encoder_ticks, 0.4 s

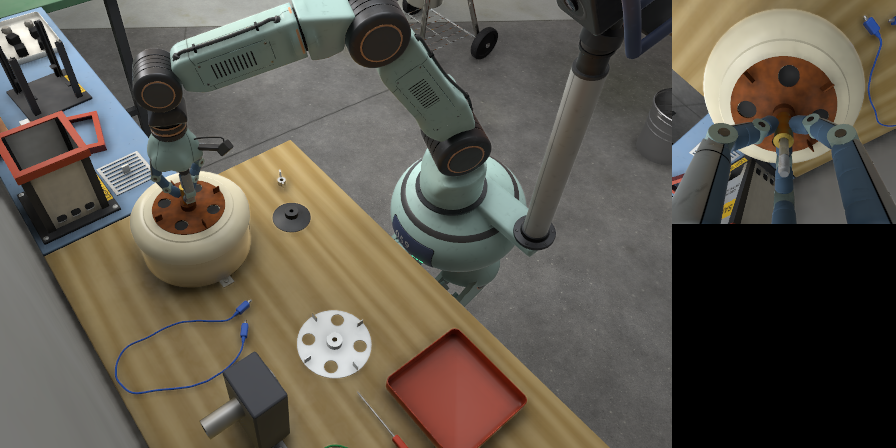R joints 22 19 76 4 75 -46, 494 -189 168, 0 0 -100, 92 39 0, 13, tips 0 -15 146, 12 7 146, -12 7 146. Torso joints 145. Base. Camera 720 540 955, -41 -49 -77, -80 60 4
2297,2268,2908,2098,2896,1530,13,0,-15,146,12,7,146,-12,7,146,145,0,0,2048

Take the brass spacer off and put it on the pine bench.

2300,2260,2855,2098,2957,1531,0,0,-9,143,3,2,141,-3,1,141,145,0,0,2048
